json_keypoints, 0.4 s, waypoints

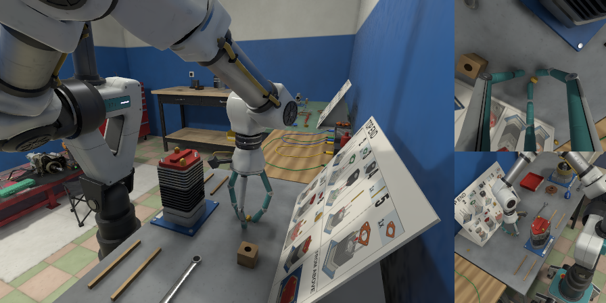R 459 19 11, -1 0 -100, -7 100 0, 28, tips 0 -20 199, 18 10 199, -17 10 199. Camera 611 -451 392, -37 86 -36, 92 39 -2
{"arm": {"points": [460.2, 19.3, 131.4, 461.1, -4.8, 11.4, 457.8, 42.7, 11.3], "thumb": [0.0, -20.4, 199.0], "index": [17.5, 10.1, 199.2], "middle": [-17.4, 9.6, 198.9]}}

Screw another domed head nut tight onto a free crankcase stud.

{"arm": {"points": [460.8, 19.4, 129.5, 461.3, -0.3, 9.5, 458.5, 38.3, 9.4], "thumb": [0.0, -13.9, 200.0], "index": [13.5, 8.1, 199.2], "middle": [-13.5, 8.1, 199.8]}}
